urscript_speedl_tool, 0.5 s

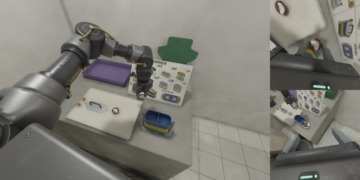R 447 283 132, -31 71 64, 90 0 43, 110. L 44 563 476, 0 100 0, 85 0 52, 47. Base. Camera 710, 0 73 69, 100 0 0

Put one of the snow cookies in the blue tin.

speedl(in_tool([0.000, 0.000, 0.000, 0.00, 0.00, 0.00]), a=5) # right
rq_move(0) # right
speedl(in_tool([-0.213, -0.026, -0.040, -0.01, 0.00, 0.12]), a=5) # left
rq_move(149) # left
set_base([0.000, 0.000, 0.000])
